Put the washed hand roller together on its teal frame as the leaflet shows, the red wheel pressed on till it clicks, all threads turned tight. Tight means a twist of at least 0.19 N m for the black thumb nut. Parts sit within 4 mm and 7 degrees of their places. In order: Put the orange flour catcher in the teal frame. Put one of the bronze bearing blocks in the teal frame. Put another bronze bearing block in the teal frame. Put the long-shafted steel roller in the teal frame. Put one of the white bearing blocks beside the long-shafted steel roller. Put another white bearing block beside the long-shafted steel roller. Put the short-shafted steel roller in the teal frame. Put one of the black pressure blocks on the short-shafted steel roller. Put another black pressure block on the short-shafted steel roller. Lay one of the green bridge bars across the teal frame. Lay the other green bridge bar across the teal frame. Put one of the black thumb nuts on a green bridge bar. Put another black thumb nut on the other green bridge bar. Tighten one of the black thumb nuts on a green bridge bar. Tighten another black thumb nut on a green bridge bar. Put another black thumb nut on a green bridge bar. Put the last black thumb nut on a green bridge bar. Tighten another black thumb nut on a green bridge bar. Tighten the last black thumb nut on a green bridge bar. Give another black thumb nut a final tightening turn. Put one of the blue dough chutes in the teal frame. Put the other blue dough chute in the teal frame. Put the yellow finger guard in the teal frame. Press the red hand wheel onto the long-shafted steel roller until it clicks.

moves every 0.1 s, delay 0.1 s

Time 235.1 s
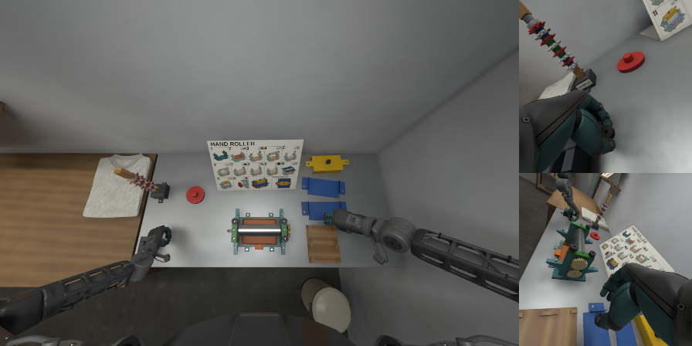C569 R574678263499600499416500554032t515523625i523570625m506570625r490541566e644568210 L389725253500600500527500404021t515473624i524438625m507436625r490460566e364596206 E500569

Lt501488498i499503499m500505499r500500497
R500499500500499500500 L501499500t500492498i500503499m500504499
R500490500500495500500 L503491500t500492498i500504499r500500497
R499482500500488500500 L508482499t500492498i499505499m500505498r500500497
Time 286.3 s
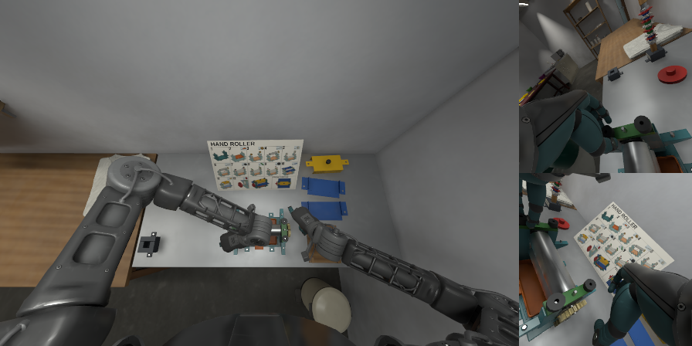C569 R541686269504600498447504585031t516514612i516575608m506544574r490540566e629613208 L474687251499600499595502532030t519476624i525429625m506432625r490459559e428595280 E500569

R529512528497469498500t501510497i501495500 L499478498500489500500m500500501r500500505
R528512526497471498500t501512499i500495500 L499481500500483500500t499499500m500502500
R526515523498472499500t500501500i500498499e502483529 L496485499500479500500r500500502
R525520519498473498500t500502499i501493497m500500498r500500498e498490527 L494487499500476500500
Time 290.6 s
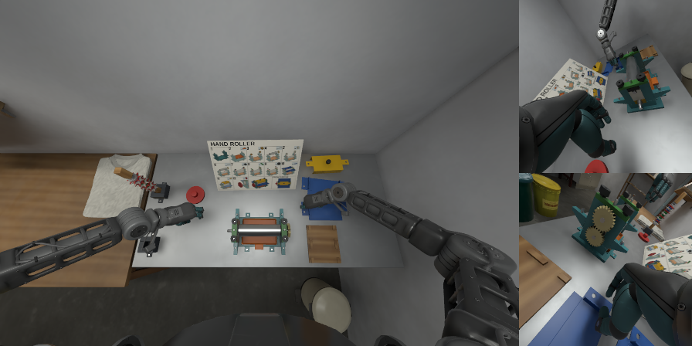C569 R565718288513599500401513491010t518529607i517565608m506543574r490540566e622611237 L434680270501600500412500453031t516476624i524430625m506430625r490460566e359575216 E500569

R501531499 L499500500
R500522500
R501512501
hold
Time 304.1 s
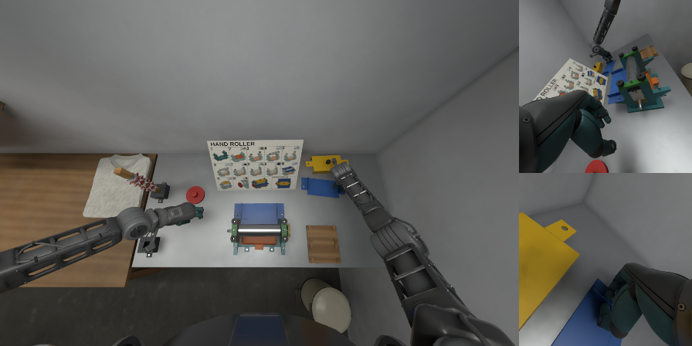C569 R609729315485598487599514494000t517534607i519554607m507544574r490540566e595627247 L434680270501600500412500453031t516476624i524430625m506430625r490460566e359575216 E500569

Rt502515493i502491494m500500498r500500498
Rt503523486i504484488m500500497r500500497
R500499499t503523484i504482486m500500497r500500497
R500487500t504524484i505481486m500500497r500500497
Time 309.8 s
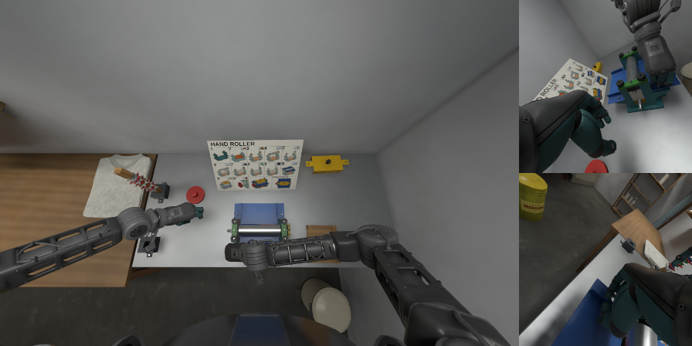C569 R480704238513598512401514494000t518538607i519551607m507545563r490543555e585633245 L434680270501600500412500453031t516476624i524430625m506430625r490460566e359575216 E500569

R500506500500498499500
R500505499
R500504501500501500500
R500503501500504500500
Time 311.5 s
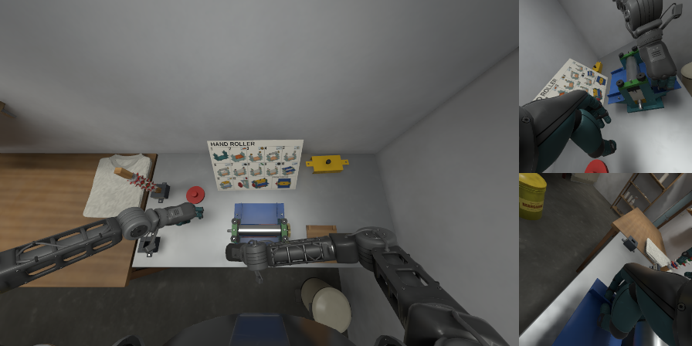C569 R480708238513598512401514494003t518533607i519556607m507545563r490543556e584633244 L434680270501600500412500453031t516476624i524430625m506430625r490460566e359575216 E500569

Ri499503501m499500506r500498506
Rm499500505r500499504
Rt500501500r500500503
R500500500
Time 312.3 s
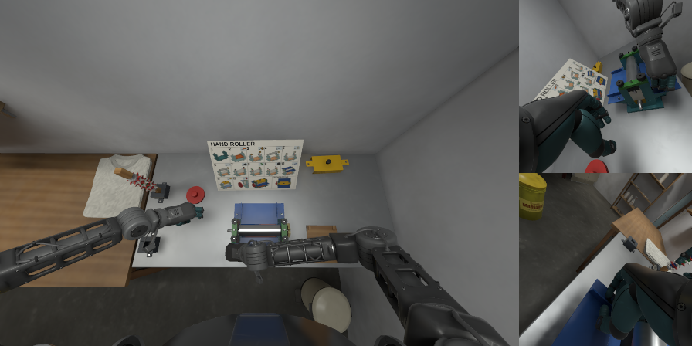C569 R480707238513598512401514494007t518531606i518564608m506543574r490540566e584633244 L434680270501600500412500453031t516476624i524430625m506430625r490460566e359575216 E500569

R500469500i500499500
R500472500
R500485501
hold
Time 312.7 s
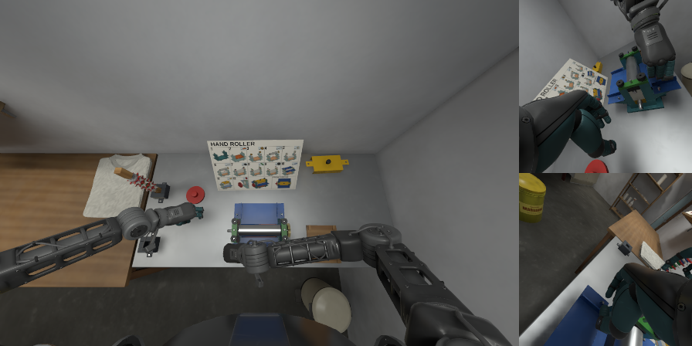C569 R480696238513598512401514494007t518531606i518563608m506543574r490540566e586632246 L434680270501600500412500453031t516476624i524430625m506430625r490460566e359575216 E500569

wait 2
Rt500497505i499504506m500500505
Rt500486514i498517515m499504521
Rt501469517i502531516m498525542
Rt498464511i504535508m498549543
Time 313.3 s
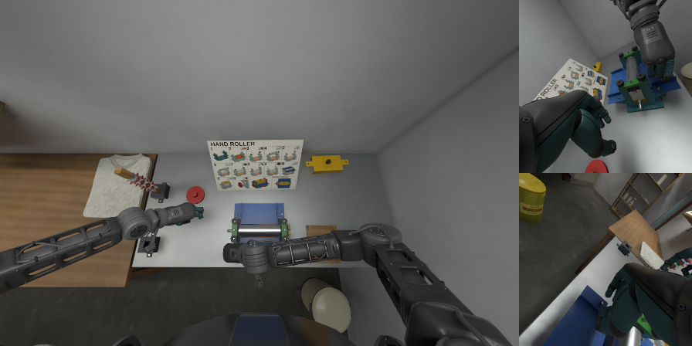C569 R480696238513598512401514494015t518527613i516570616m506543582r490540566e586631247 L434680270501600500412500453031t516476624i524430625m506430625r490460566e359575216 E500569

Rt498472503m500557527
Rt497485499i505510499m502537508
Ri504503499m502519500
hold
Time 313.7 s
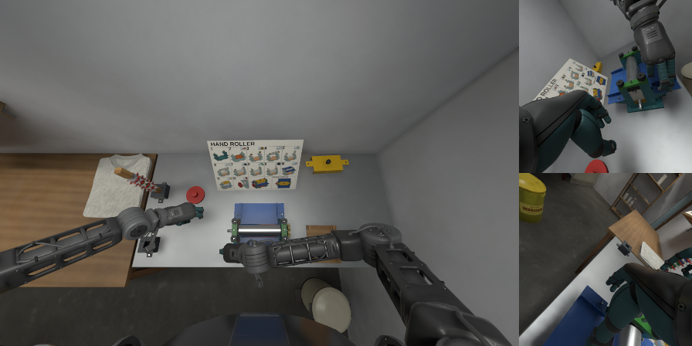C569 R480696238513598512401514494096t516489624i521605624m505600626r490540566e586631246 L434680270501600500412500453031t516476624i524430625m506430625r490460566e359575216 E500569

hold
hold
hold
R502483501t500501500i500502499m500498500
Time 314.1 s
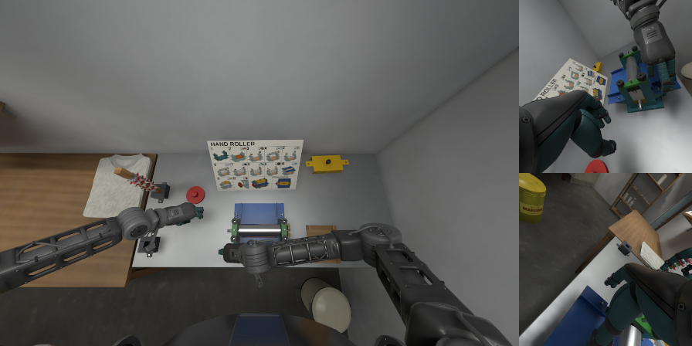C569 R480696238513598512401514494096t515488623i523602625m506606625r490540566e586631246 L434680270501600500412500453031t516476624i524430625m506430625r490460566e359575216 E500569

R505466504500501501500
R514458511500504501500e518486510
R525462520501508502500e529483507
R537471529502513503500t500500501
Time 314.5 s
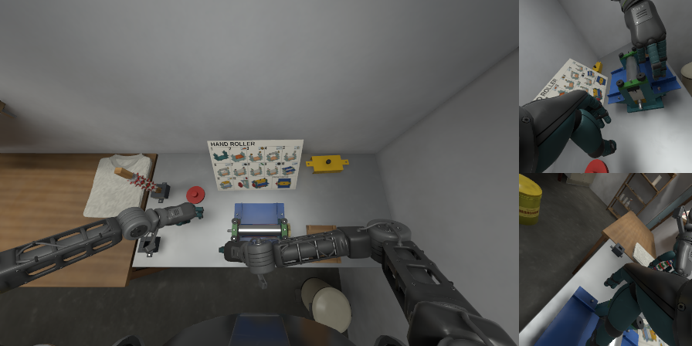C569 R484682241512599512401513498096t515489623i523600626m506605625r490540566e590628249 L434680270501600500412500453031t516476624i524430625m506430625r490460566e359575216 E500569

R546482537503517505500
R552493541503520506500
R553501544503521506500
R553506544503521506500
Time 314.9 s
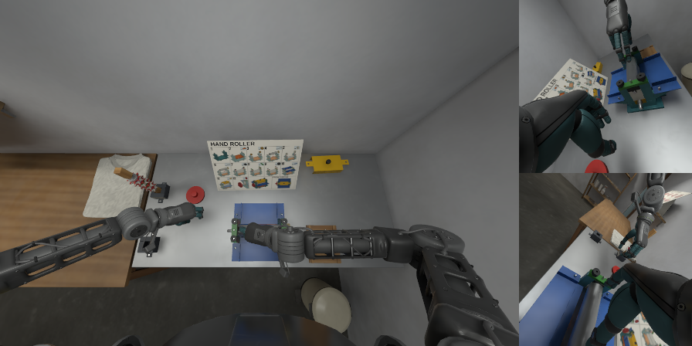C569 R503676256508599513403505523096t515489623i523600626m506605625r490540566e610619244 L434680270501600500412501453031t516476624i524430625m506430625r490460566e359575216 E500569

R552509545503521506500
R551513545504522506500
R550515545504522506500e521482479
R549516545503521506500
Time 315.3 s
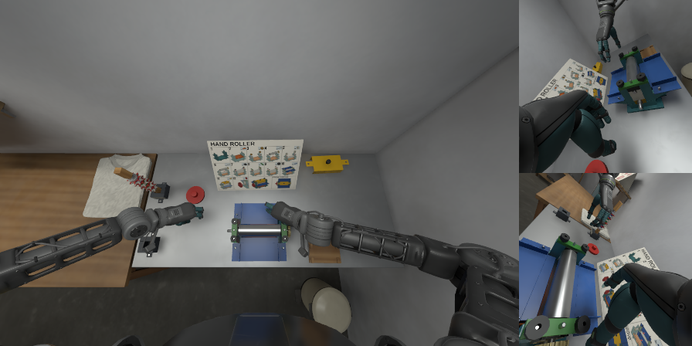C569 R526681278503599516417494556096t515489623i523600626m506605625r490540566e628607230 L434680270501600500412501453031t516476624i524430625m506430625r490460566e359575216 E500569

R549517546503521506500
R548518545504522506500
R548518545504522506500
R547518546503521506500
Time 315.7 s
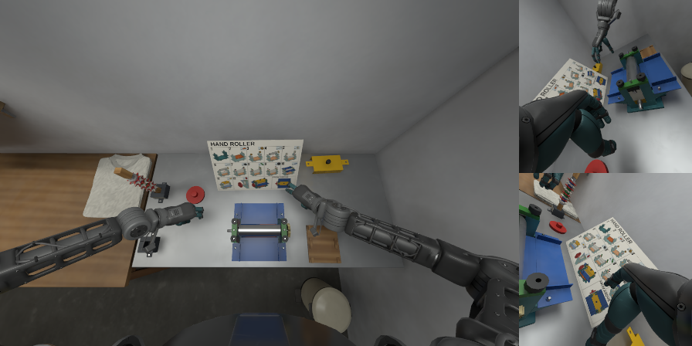C569 R544687295500598519436485575096t515489623i523600626m506605625r490540566e631605226 L434680270501600500412500453031t516476624i524430625m506430625r490460566e359575216 E500569

R546518547503521506500
R545519547504521506500
R545520546504522506500e488518500
R545520547504522506500e484520504
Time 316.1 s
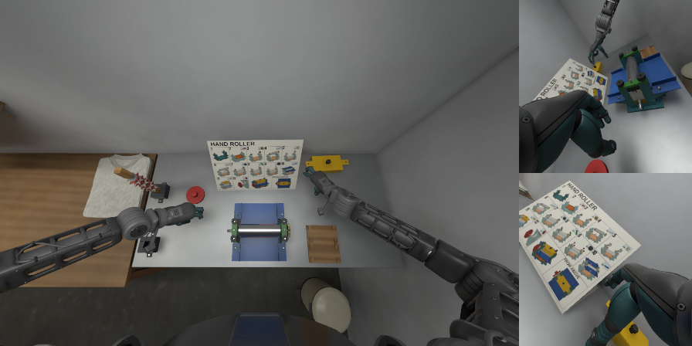C569 R564695314498597524463477590096t515489623i523600626m506605625r490540566e629610223 L434680270501600500412500453031t516476624i524430625m506430625r490460566e359575216 E500569

R544519548503521506500e480523507
R543519548502517505500e477521513
R542519548502513503500e476517521
R539516546502508501500e478510528
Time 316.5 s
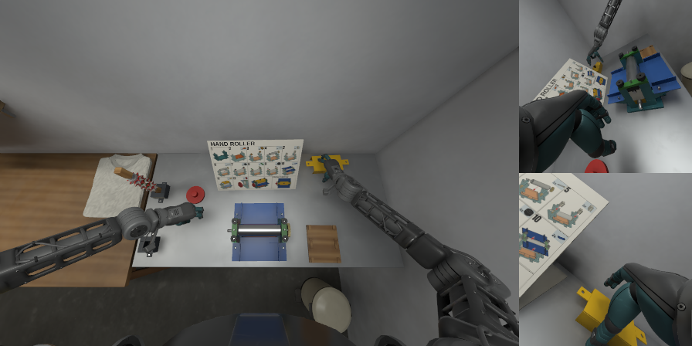C569 R582703335497596528491472596096t515489623i523600626m506605625r490540566e621618226 L434680270501600500412500453031t516476624i524430625m506430625r490460566e359575216 E500569

R532515539
R521512525
R509510512
R502507502
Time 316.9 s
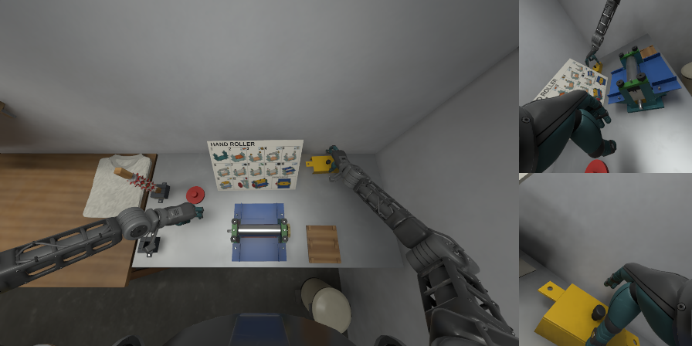C569 R594709348498596529496471596096t515489623i523600626m506605625r490540566e613620237 L434680270501600500412500453031t516476624i524430625m506430625r490460566e359575216 E500569

hold
hold
R500500500
hold
hold
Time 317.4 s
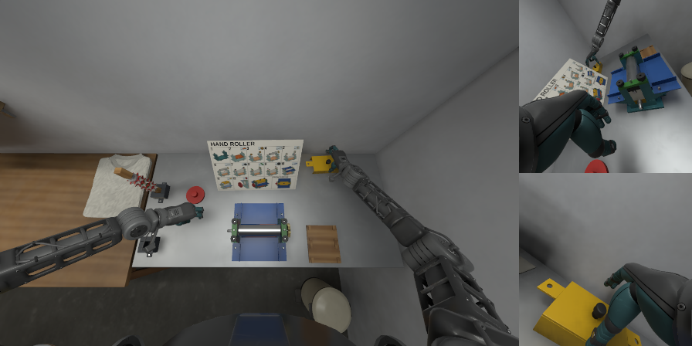C569 R594710349498596529496471595096t515489623i523600626m506605625r490540566e612621238 L434680270501600500412500453031t516476624i524430625m506430625r490460566e359575216 E500569

R500514500
R500527499499501501500
R498530497
R500522498
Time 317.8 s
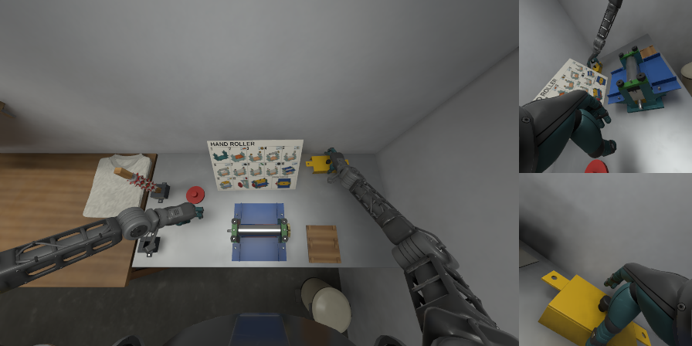C569 R594717349498596528496471596096t515489623i523600626m506605625r490540566e607624239 L434680270501600500412500453031t516476624i524430625m506430625r490460566e359575216 E500569

R501513499
Ri501504499
Ri501504499
hold
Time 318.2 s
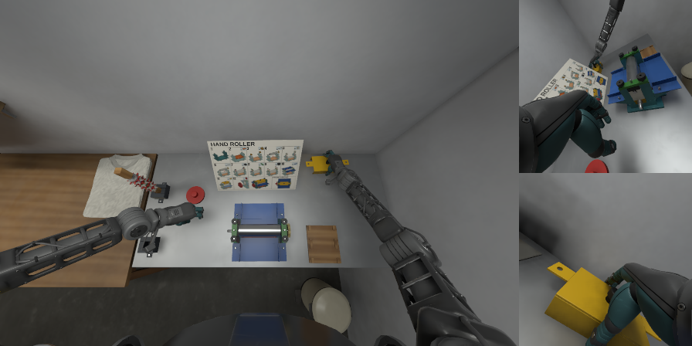C569 R594722348498596529497471596096t515489623i524604625m506605625r490540566e601628240 L434680270501600500412500453031t516476624i524430625m506430625r490460566e359575216 E500569

Rt500508501i500501500m500494500
Ri500499500
Rt500507500i499500500m500494500
Rt500504501i500497501m500497501
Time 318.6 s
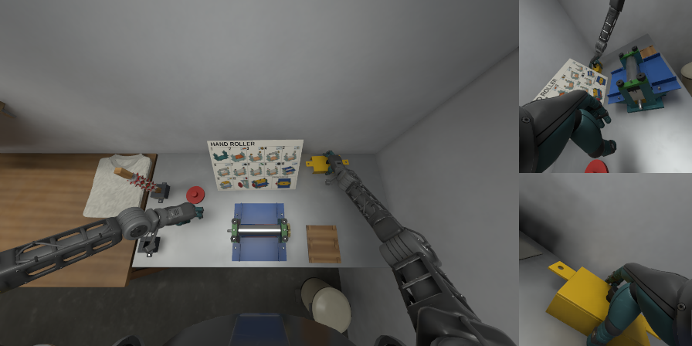C569 R594722348498596529497471596094t515494624i524605625m506601625r490540566e601628240 L434680270501600500412500453031t516476624i524430625m506430625r490460566e359575216 E500569

Rt500512502i500493502m500494501r500501498
Rt500520503i500489503m500490501r500500497
R500498500t500523502i499490502m500488500r500500497
R500488498i499490503r500500497
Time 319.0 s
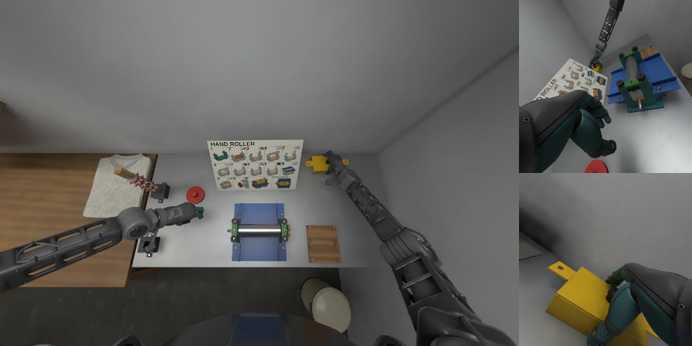C569 R594722348498596529497471596091t515496625i524603625m506600625r490540563e601628241 L434680270501600500412500453031t516476624i524430625m506430625r490460566e359575216 E500569

R498477494r500500497
R494466484
R488461473r500501497
R481458464e540478467
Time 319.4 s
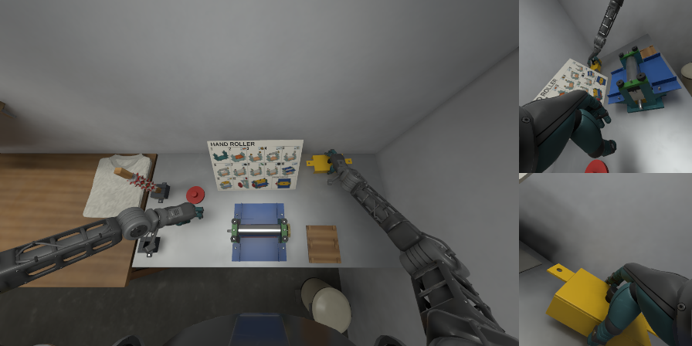C569 R592711344498596529497471596090t515496625i524602625m506600625r490540560e611624235 L434680270501600500412501453031t516476624i524430625m506430625r490460566e359575216 E500569

R475455460e535477468
R470455458r500501498e529477471
R466459456e523479474
R463463456e517483478
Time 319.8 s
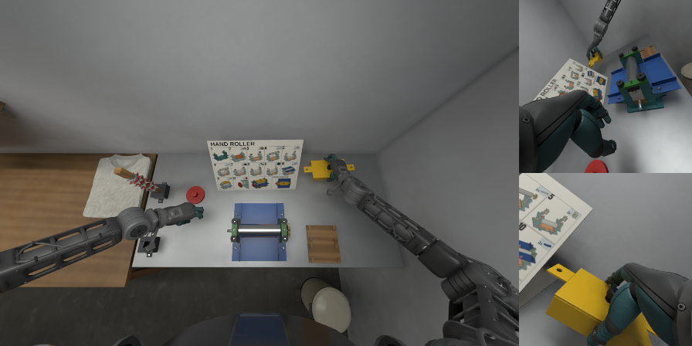C569 R582693326498596528497472596090t515496625i524602625m506600625r490542557e626615222 L434680270501600500412501453031t516476624i524430625m506430625r490460566e359575216 E500569

R461465456t501522501r500501499e512487482
R458469456e507492485
R456472456500500500500e502500487
R454476456500501500500e496508489
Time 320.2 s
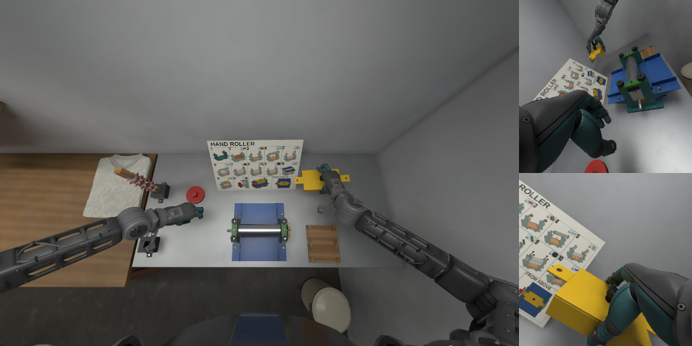C569 R563678305498596528497471596090t515496624i524602625m506600625r490543556e631609212 L434680270501600500412500453031t516476624i524430625m506430625r490460566e359575216 E500569

R452480456e490516489
R450484456501501500500e483524489
R449488457501502500500e475531488
R447492458
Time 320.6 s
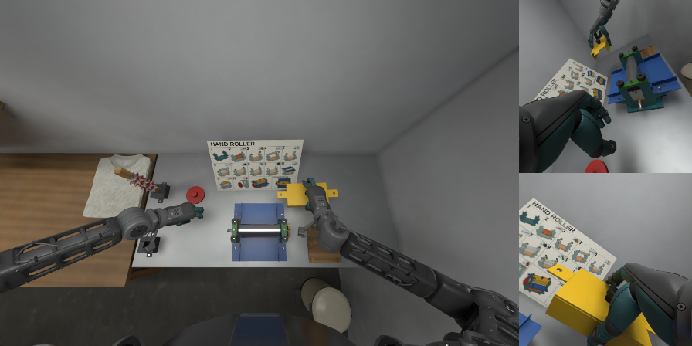C569 R546671289499596529498471596090t515496624i524602625m506600625r490543556e627615208 L434680270501600500412500453031t516476624i524430625m506430625r490460566e359574216 E500569

R446496459500501500500
R445502460
R444507462500501500500e453534485
R444514465e451529487
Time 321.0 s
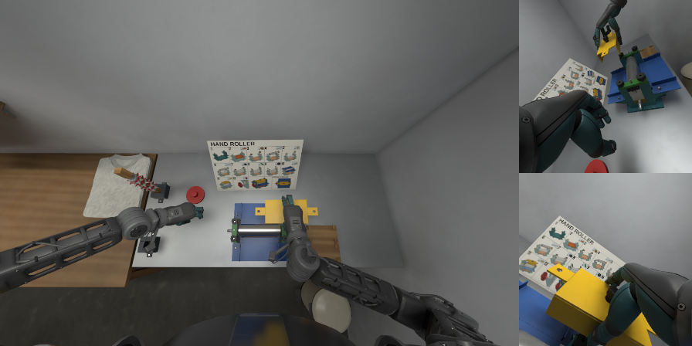C569 R520671270500595530500470595090t515496624i524602625m506600625r490543556e607633200 L434680269501600499412500453031t516476624i524430625m506430625r490460566e359575216 E500569

R446520467e452524487
R456527474e461517490
R469530483499500501500e473510495
R484527493
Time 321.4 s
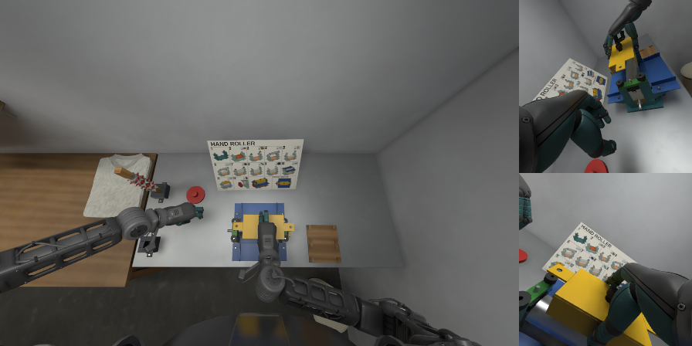C569 R503680260500595530501470595090t515496624i524602625m506599625r490543556e593640196 L434680269501600499412500453031t516476624i524430625m506430625r490460566e359575216 E500569

R495520497
R500511499
hold
R500500501
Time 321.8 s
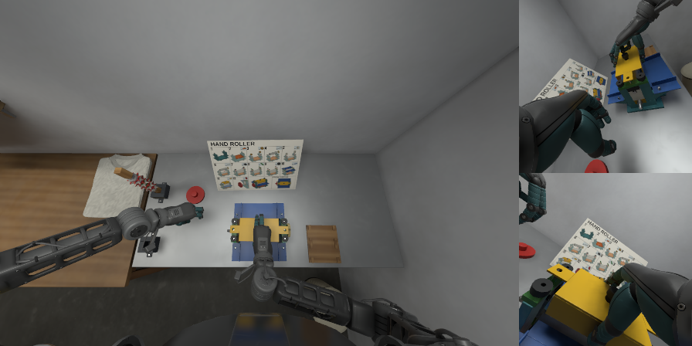C569 R500687258499596529501471596090t515496624i524602625m506599625r490543556e589642196 L434680270501600500412500453031t516476624i524430625m506430625r490460566e359575216 E500569

Rt502523502
hold
hold
R501501500500499502500
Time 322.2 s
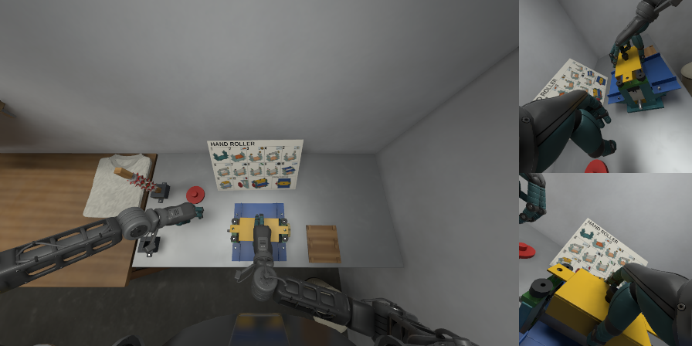C569 R500687258499596529501471596090t516496625i524602625m506599625r490543556e589642196 L434680270501600500412500453031t516476624i524430625m506430625r490460566e359575216 E500569

R501504500499498504500
R502506500499498504500
R501507500499498504500
R500508500t500523501i499491502
